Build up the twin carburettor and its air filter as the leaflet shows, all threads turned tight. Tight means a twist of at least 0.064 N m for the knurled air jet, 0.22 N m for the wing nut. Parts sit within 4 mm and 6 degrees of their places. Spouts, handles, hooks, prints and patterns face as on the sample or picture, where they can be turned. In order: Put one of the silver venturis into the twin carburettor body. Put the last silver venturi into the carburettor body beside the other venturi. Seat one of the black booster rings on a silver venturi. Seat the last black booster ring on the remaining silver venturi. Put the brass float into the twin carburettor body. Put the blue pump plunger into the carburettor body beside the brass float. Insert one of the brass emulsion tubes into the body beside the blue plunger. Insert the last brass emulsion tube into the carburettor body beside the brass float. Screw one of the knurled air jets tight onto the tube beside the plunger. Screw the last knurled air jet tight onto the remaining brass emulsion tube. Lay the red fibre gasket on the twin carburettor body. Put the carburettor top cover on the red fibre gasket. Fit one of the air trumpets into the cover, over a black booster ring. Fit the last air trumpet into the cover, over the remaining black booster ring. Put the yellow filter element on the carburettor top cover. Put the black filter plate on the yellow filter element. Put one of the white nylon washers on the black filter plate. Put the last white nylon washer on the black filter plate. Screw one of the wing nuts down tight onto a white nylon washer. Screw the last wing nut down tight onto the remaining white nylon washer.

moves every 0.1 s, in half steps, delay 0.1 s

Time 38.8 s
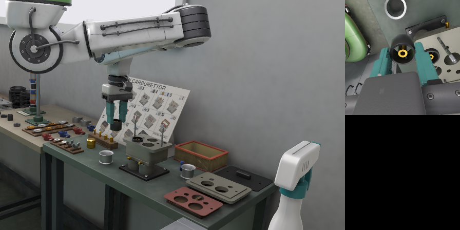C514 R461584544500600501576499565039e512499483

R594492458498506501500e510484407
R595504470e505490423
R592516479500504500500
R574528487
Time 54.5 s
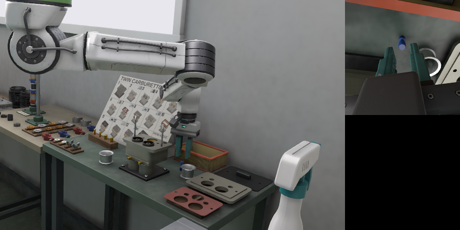C514 R520613550500600500593500464025e517520471

R497530499
R500524500
R500516500
hold
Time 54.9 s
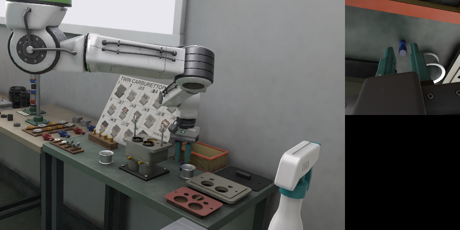C514 R520618550500600500593500464025e516524471

hold
R500500500
hold
hold
R500500500500500500482
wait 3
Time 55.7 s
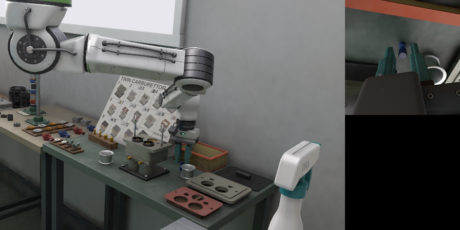C514 R520619550500600500593500464025e516525471

hold
hold
R498484501
R496458501e502468499
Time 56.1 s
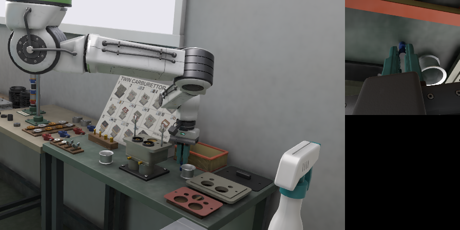C514 R520619550500600500593500464012e516525471

R491432505e503450497
R480414509500502500500e501444496
R466406506501504502500e500442492
R457402497501506502500e498440488
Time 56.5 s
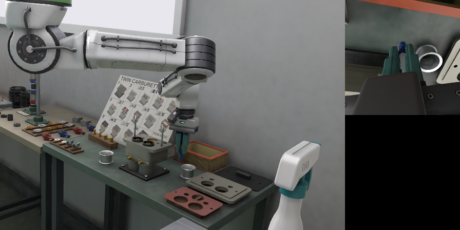C514 R517604551500600500593500463012e517513470

R452414480498508501500e497444478
R449428466498510501500e496446468
R453460462500508500500e497464465
R465496469e500492475
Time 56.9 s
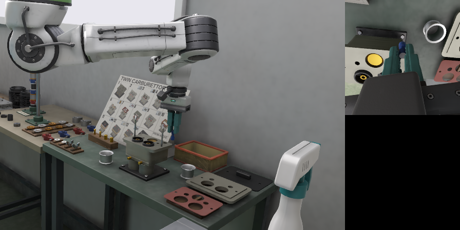C514 R508589547500600500591500459012e516504466

R479516481501502502500e501504489
R493516492e501506496
Re500502500
hold
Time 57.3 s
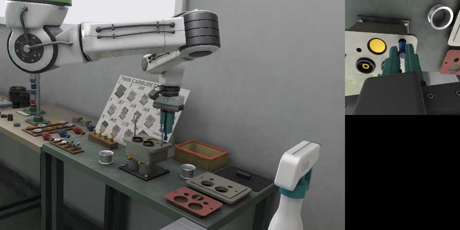C514 R503590543500600501590500457012e516503462

R500500500
hold
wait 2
R497504499
R497508499
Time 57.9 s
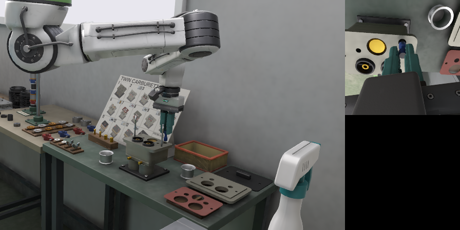C514 R503590543500600501590500457012e516503462

R497510499
R498510501
R500510500
R500510500
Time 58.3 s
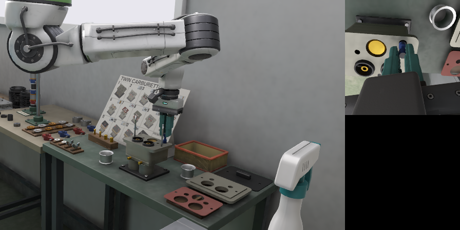C514 R502592543500600500590500457012e516505463

R500508500
R500508500
R499510498
R499510498
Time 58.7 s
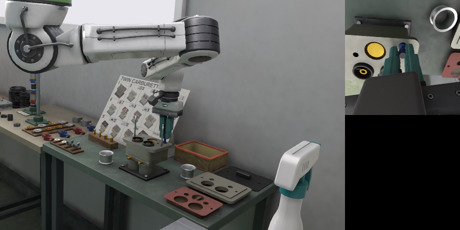C514 R502594543500600500590500457012e517506463

R500510500
R500510500
R500510500
R500508500
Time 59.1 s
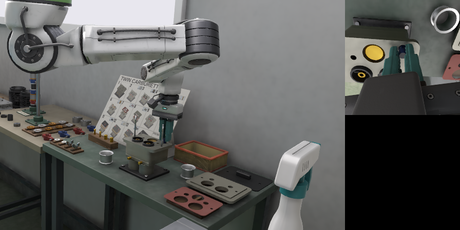C514 R502597543500600500590500457012e517508463

R500508500
R500508500
R500506500
hold
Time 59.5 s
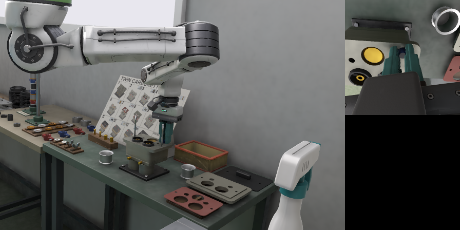C514 R502598543500600500590500457012e517509463

hold
hold
R500500500500500500510
R500500500500500500508
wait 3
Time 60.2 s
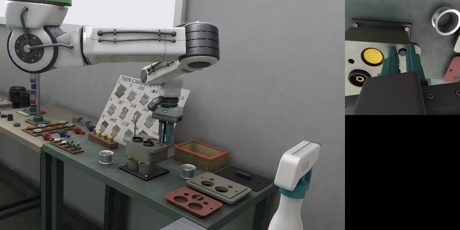C514 R502599543500600500590500457020e517509463

hold
hold
hold
hold
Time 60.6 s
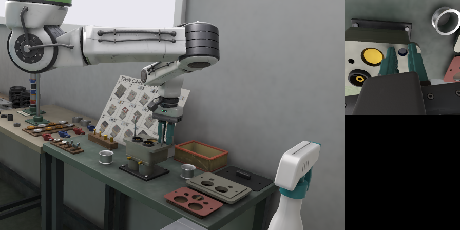C514 R502599543500600500590500457020e517509463

hold
R498472501
R494448506
R477444528499494498500e494464527
R456458554498486501500e491474559
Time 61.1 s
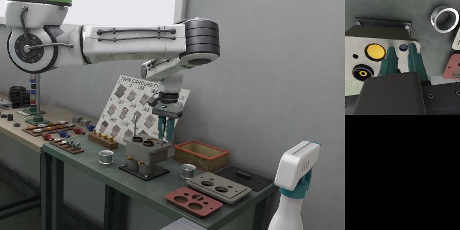C514 R502593543500600501590500457020e517506463

R441476573500474500500e489490579
R434492577500464500500e486506588
R430500579500452500500e481516594
R428502579500446500500e476512591
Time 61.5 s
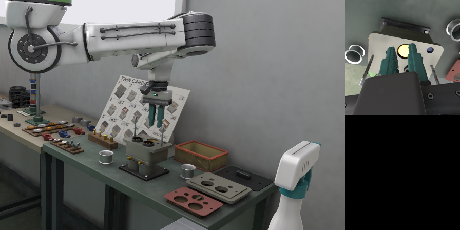C514 R491588557500600500596500473020e514504478

R428504577500442500500e472516591
R425508576500438500500e467518588
R425514574500436500500e462518585
R424518572500436500500e457524585
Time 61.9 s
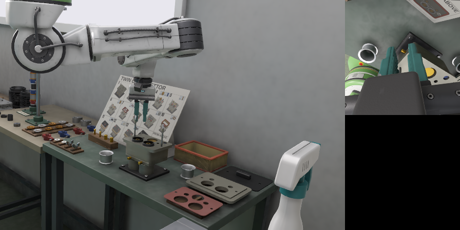C514 R474589575500600500598500521020e506508502

R424518570502438499500e452522582
R423520568502442499500e447522579
R421520569500446500500e444526574
R420518567501450502500e437524574
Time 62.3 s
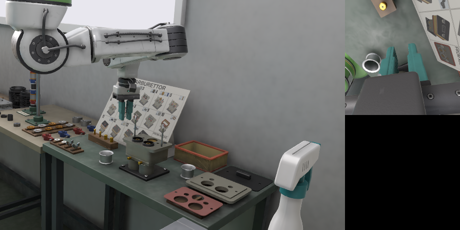C514 R460593588500600500582500557020e498512515

R420520565502460499500
R419522561502470499500
R425530555500482500500
R439544544500492500500e439532544
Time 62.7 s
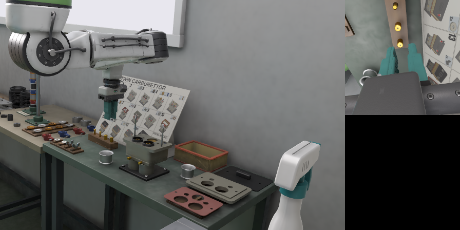C514 R442597602500600500562500579020e484518530

R464552526e458530528
R487548511e480524510
R498532501e493520504
R500512500
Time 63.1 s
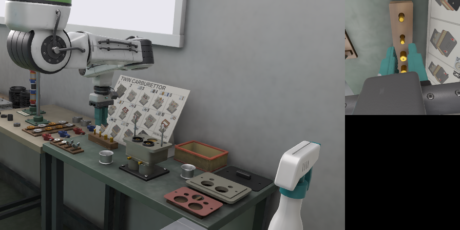C514 R434607609500600499559501581020e474524537

hold
hold
hold
R500512500
R497526499
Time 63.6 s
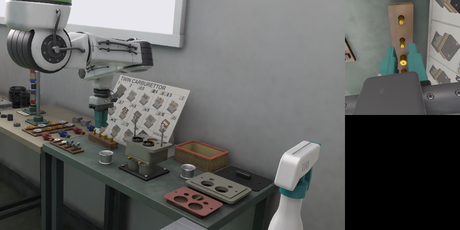C514 R434609609500600500559500581020e474525537

R497530499
R500524500
R500514500
R499508498
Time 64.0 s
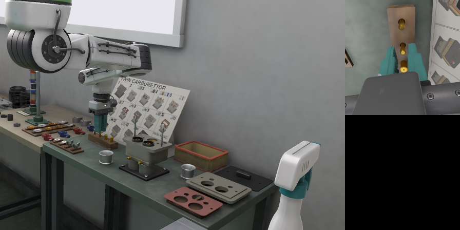C514 R434614609500600500559500581020e473529537

hold
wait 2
R500500500500500500480
hold
hold
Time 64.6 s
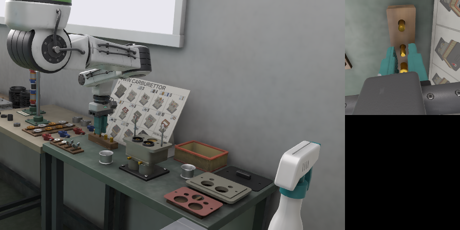C514 R434616609500600500559500581020e473530537

hold
hold
hold
R500482500
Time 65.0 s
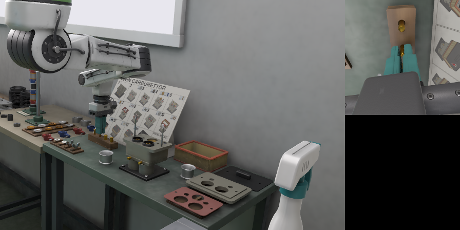C514 R434616609500600500559500581008e473530537

R502454499e508466500
R514428491500498500500
R537418478500494500500
R561426462500488500500
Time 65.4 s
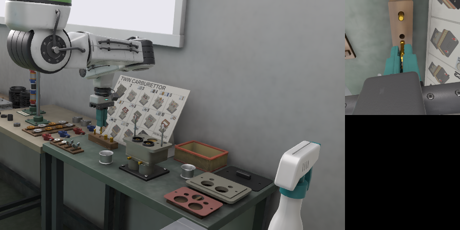C514 R436605607500600500558500582008e476524536

R578444448500476500500
R586458439498466501500e571460434
R590466432498458501500e571462425
R587466429500452500500e567466420
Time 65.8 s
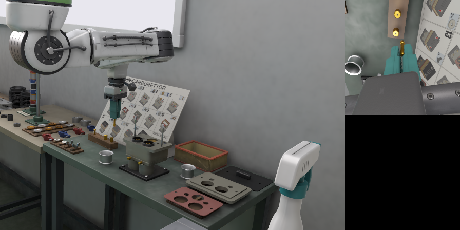C514 R452594596500600500541500591008e490515525

R584466426500448500500e563472415
R578468423498446501500e555476416
R578468421498446501500e550474411
R574472416500446500500e544472407
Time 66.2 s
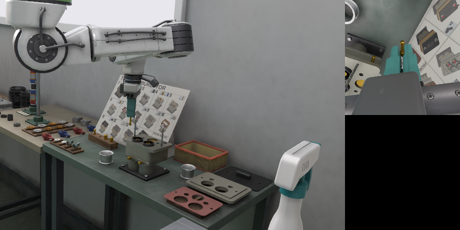C514 R469587580500600500504500600008e504509507

R571476413500446500500e540474399
R568482409500450500500e533482399
R565492406500454500500e527488399
R560498404499462498500
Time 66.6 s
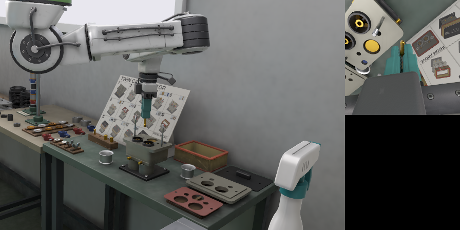C514 R484583562500600500467499594008e512504485

R555502403499474498500
R545510417498486501500
R529526440498494501500
R515530468e503508470
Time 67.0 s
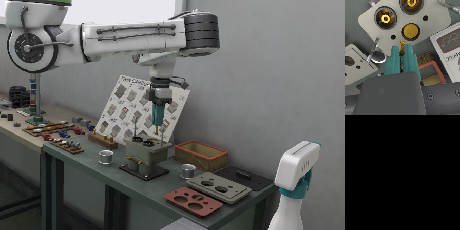C514 R495584543500600500452500588008e516503464

R507518487
R503506495
hold
hold
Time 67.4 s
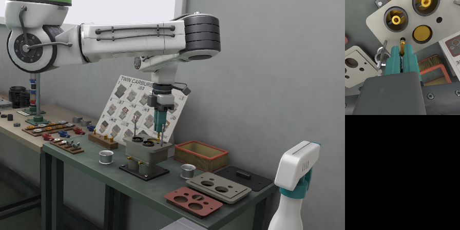C514 R497588540500600500451500587008e516504460

hold
R499502503
R499506503
R498508501
R499510498
R500512500
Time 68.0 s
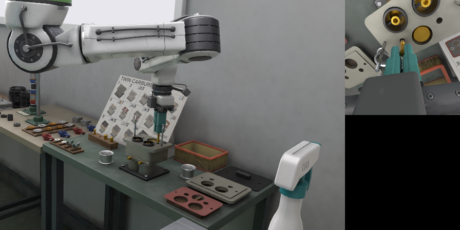C514 R496589540500600500451500587008e517505461

R500512500
R498510501
R500510500
R500510500
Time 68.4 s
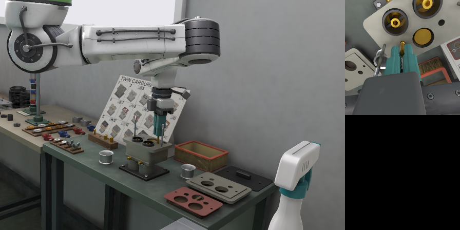C514 R496591540500600500451500587008e517507461

R500510500
R500510500
R500510500
R500510500
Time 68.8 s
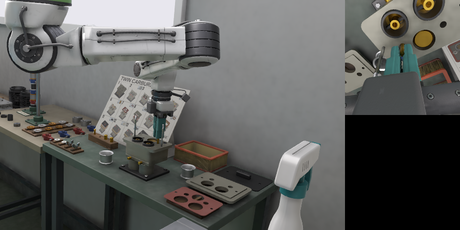C514 R496594540500600500451500587008e517509461

R500510500
R500510500
R498510501
R498512501
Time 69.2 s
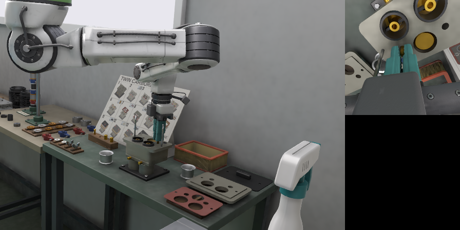C514 R496596540500600500451500587008e517511461

R499512498
R499508498
hold
hold
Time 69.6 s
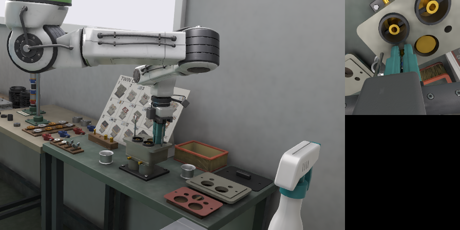C514 R496598540500600500451500587008e517512461

hold
R500500500500500500510
R500500500500500500507
hold
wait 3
